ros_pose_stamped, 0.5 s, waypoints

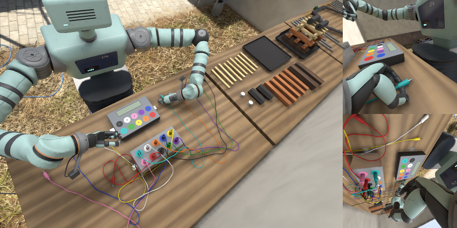R 582 -39 1032, 42 90 -10, -68 24 -69, 11, tips 14 23 90, 14 56 92, 5 36 62. L 374 248 818, -58 -9 -81, -16 99 0, 4, tips 15 -26 90, 16 -48 91, 5 -36 63. Base. Camera 786 -38 1584, -35 33 -88, 47 87 14
right_pose: {position: {x: 0.5818, y: -0.0386, z: 1.0316}, orientation: {x: -0.606, y: 0.428, z: 0.122, w: 0.659}}
right_gripper: {position: 0.0108}
right_thumb: {thumb_x: 0.0143, thumb_y: 0.0228, thumb_z: 0.0903}
right_index: {index_x: 0.0143, index_y: 0.0562, index_z: 0.0917}
right_middle: {middle_x: 0.0051, middle_y: 0.0362, middle_z: 0.0620}
left_pose: {position: {x: 0.3736, y: 0.2478, z: 0.8180}, orientation: {x: 0.075, y: -0.948, z: 0.024, w: 0.308}}
left_gripper: {position: 0.0039}
left_thumb: {thumb_x: 0.0151, thumb_y: -0.0257, thumb_z: 0.0900}
left_index: {index_x: 0.0156, index_y: -0.0480, index_z: 0.0913}
left_middle: {middle_x: 0.0051, middle_y: -0.0363, middle_z: 0.0627}
base: {forward: 0.0000, left: 0.0000, turn_left: 0.000}

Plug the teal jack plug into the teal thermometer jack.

right_pose: {position: {x: 0.5821, y: -0.0379, z: 1.0315}, orientation: {x: -0.606, y: 0.428, z: 0.122, w: 0.659}}
right_gripper: {position: 0.0105}
right_thumb: {thumb_x: 0.0145, thumb_y: 0.0226, thumb_z: 0.0906}
right_index: {index_x: 0.0140, index_y: 0.0560, index_z: 0.0916}
right_middle: {middle_x: 0.0051, middle_y: 0.0363, middle_z: 0.0622}
left_pose: {position: {x: 0.3809, y: 0.2411, z: 0.8395}, orientation: {x: 0.062, y: -0.955, z: 0.029, w: 0.290}}
left_gripper: {position: 0.0000}
left_thumb: {thumb_x: 0.0160, thumb_y: -0.0387, thumb_z: 0.0853}
left_index: {index_x: 0.0174, index_y: -0.0371, index_z: 0.0859}
left_middle: {middle_x: 0.0051, middle_y: -0.0364, middle_z: 0.0576}
